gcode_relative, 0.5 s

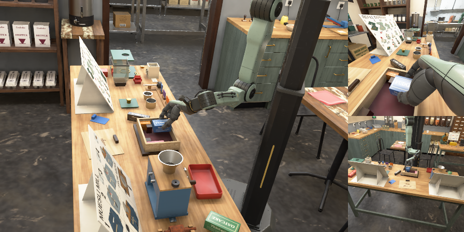R 404 318 69, 48 32 -82, 55 -83 0, 31, tips 19 22 148, 19 89 150, 8 54 76, -13 51 68. Base. Camera 17 1594 883, 22 -84 -50, -94 -31 11

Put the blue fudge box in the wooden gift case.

G91 G1 X0.0 Y-0.1 Z-23.5 A0.0 B0.0 C0.0 S16.8
M100 (thumb) -0.8 -14.9 2.8
M100 (index) -2.3 15.2 2.8
